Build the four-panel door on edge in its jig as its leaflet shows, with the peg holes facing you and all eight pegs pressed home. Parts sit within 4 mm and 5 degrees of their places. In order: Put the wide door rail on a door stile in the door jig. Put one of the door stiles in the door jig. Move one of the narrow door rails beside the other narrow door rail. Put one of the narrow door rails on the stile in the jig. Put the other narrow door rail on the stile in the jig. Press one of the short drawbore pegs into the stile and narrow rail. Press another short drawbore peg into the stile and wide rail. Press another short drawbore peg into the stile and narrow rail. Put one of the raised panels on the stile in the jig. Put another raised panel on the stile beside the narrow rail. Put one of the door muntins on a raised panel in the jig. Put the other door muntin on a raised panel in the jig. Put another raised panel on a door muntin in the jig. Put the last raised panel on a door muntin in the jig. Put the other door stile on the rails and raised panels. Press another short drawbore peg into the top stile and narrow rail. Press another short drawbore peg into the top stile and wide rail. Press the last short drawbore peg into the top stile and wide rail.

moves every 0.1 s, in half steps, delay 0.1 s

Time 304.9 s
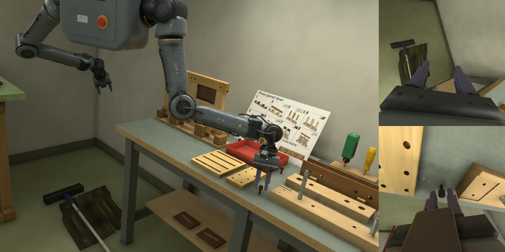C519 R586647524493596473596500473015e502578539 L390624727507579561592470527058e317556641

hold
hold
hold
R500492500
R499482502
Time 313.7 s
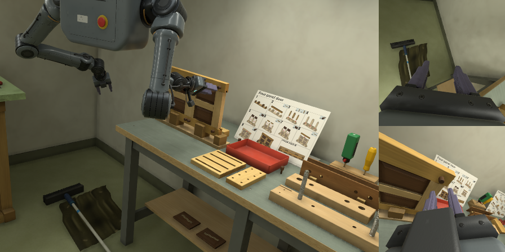C519 R538583623581522554554436445029e480568512 L390624727507579561592470527058e317556641

R503568445493494505500e537458443
R521566466487488511500
R535558490482484515500
R540552506478482520500
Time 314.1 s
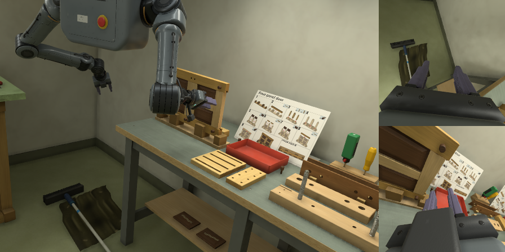C519 R541597615575532558562436455029e491560502 L390624727507579561592470527058e317555641

R543544517477480521500
R545538523477478521500
R545536525476478519500
R545534525476480519500
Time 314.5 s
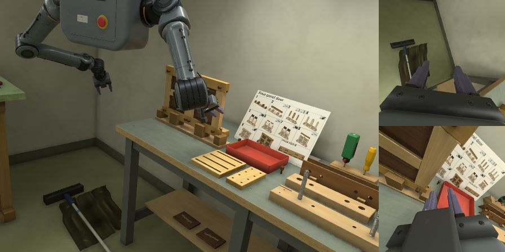C519 R551607619559553561577440477029e513553502 L391624727507579561592470527058e317555641

R544530527477480521500
R544528527477478521500
R543528529475478520500
R543528529475480520500
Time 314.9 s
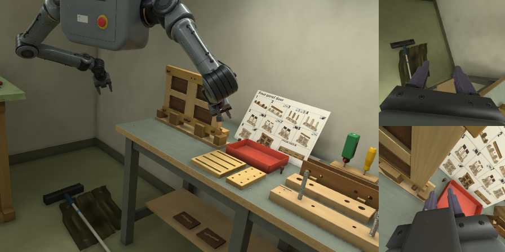C519 R561613626540571558587451500029e533544509 L391624727507579561592470527058e317555641

R543528529477480521500
R542526528476478523500
R540524527476478523500
R543524526475480520500
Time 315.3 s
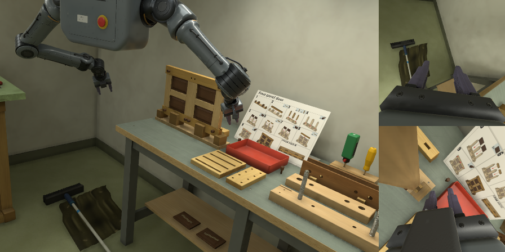C519 R572619632520585548592467521029e544545525 L390624727507579561592471527058e317555641

R543524526475480520500
R542522528477478521500
R542520528477478521500
R540520527476480519500
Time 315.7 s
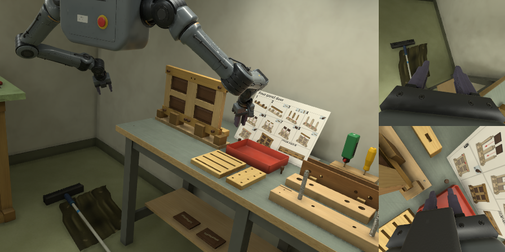C519 R581624637499594534591487540029e550547549 L390624727507579561592471527058e317555641

R535516524481484514500
R525510516485488510500
R515506506492494507500
hold
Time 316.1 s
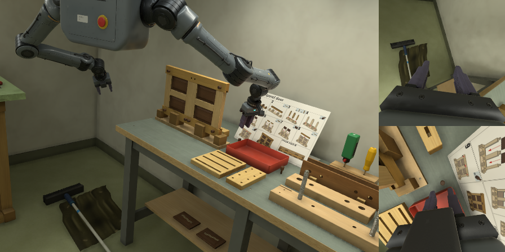C519 R587626641487596523587500549029e553543569 L390624727507579561592470527058e317555641

hold
hold
R497526505
R494554510499500497500
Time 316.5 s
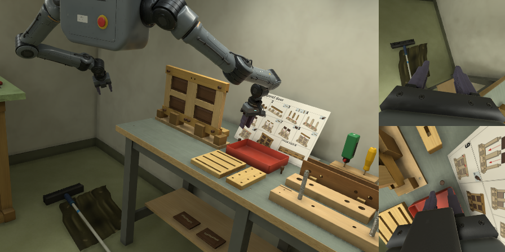C519 R587629642487596523587500549029e552543571 L391624727507579561591470527058e317555641

R490564513
R492560514
R496552511
R495540509
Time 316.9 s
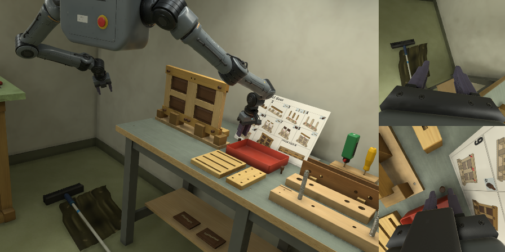C519 R585642644488597522587500549029e548546579 L390624727507579561592471527058e317555641

R496528507
R498522503
R499512502
hold
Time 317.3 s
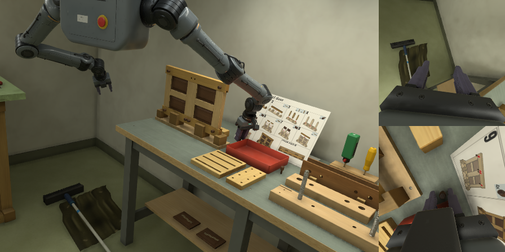C519 R584647645488597522587500549029e547546583 L390624727507579561592471527058e317555641

hold
R500500500500502500472
hold
R500500500500500500500
hold
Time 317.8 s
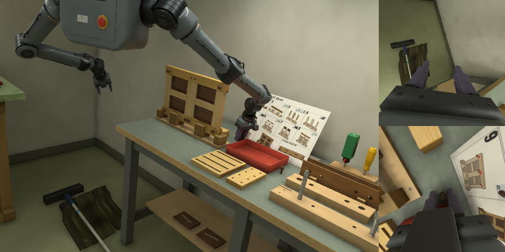C519 R584647645488597523587499548020e547547583 L390624727507579561592470527058e317555641

hold
R500500500
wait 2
R500492500
R500484500501500498500
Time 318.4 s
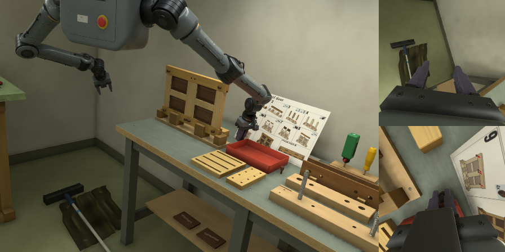C519 R584647645488597523587499549015e547547582 L390624727507579561592470527058e317555641

R501474498505494496500
R497462496508486493500
R490446492515480490500
R486434488520474488500
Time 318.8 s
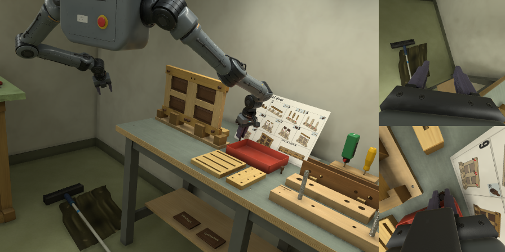C519 R584639645491596526584493555015e549548568 L390624727507579561592470527058e317555641

R482430483521472487500
R479428484523472488500
R476428482523472488500
R474430481523474488500
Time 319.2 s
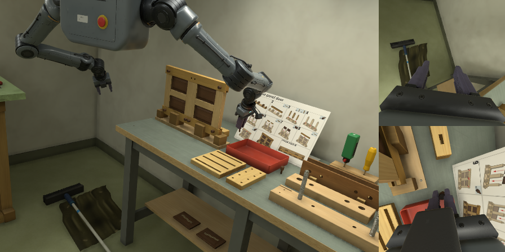C519 R580624641494591540569475568015e552544547 L390624727507579561592470527058e317555641

R468432475526474487500
R465436469527476488500
R462446465525480489500e507422410
R460454464525482489500e518386427
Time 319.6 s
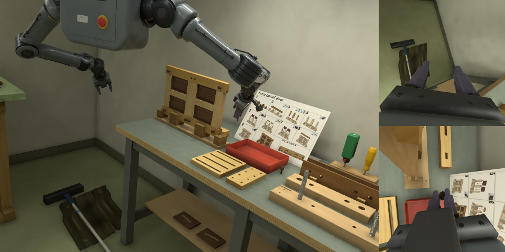C519 R573609635495583555552455573015e554530526 L390624727507579561592470527058e317555641

R460464464525484489500e529352457
R459476466524486490500e536342502
R456482468523486492500e531360535
R451484461524488490500e516402537
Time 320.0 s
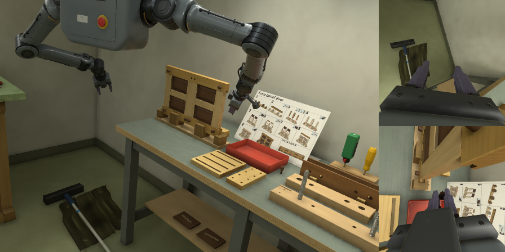C519 R563602628494573568539439569015e560498525 L391624727507579561591470527058e317555641

R439488450527488488500e506446522
R430488454533490486500e501488503
R418484475536494485500
R411478503535498483500
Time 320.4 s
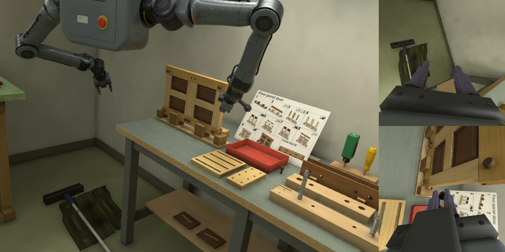C519 R548599619493558581527422557015e561493526 L390624727507579561592470527058e317555641

R410472530535500483500
R416468552535504483500
R424468567535510483500
R428468576532514484500
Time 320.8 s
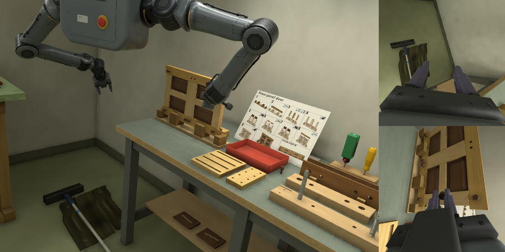C519 R529592627501535594516407534015e552519515 L391624727507579561592470527058e317555641

R433466579528516483500
R436466581525520484500
R439468581522526485500
R439468581518530487500
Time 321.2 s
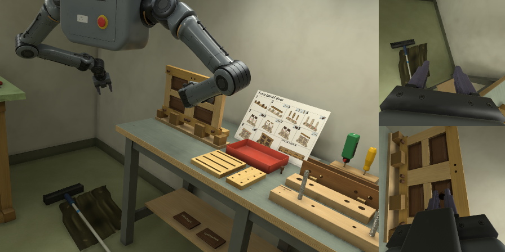C519 R514585645518514597507401513015e528554515 L391624727507579561592470527058e317555641

R442470575513532489500
R455474569510530490500
R474482559507528492500
R498488545503524495500
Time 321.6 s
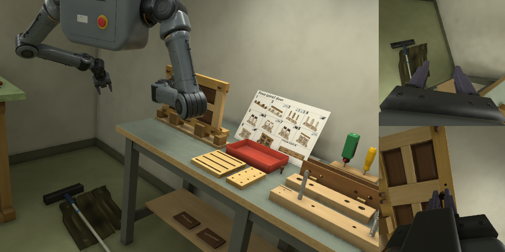C519 R504579661541502591500400502015e501575531 L390624727507579561592471528058e317555641

R513494530500518496500
R518500517499510497500
hold
hold
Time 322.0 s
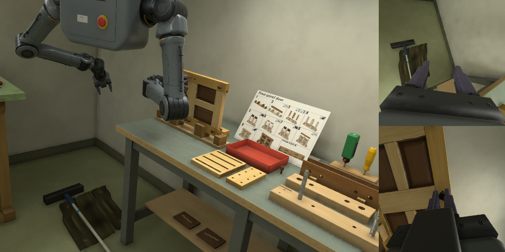C519 R506578667551500586497400502015e495579538 L390624727507579561592470527058e317555641

hold
hold
R503500502
R506500506
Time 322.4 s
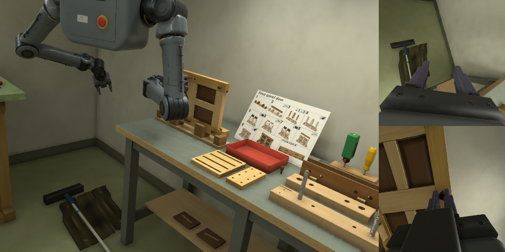C519 R506578667551500586497400502015e495578538 L390624727507579561592470527058e317555641

R508500507
R508500507
R506500506
R505500507
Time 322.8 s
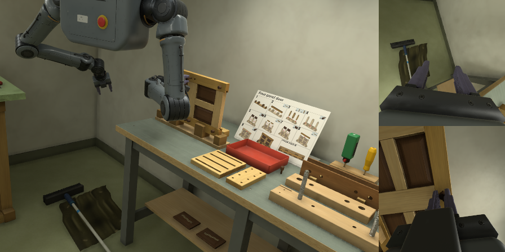C519 R508578668551500586497400502015e496579539 L390624727507579561592470527058e317555641

R505500507
R506500506
R506500506
R508500507
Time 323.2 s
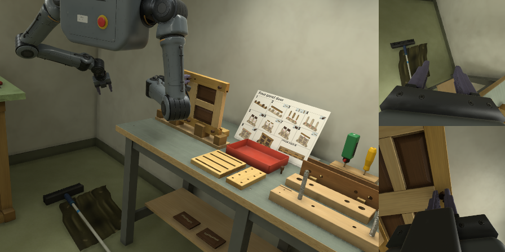C519 R509578670551500586497400502015e496579540 L390624727507579561592470527058e317555641

R507500508
R505500507
R505500507
R507500508499500502500
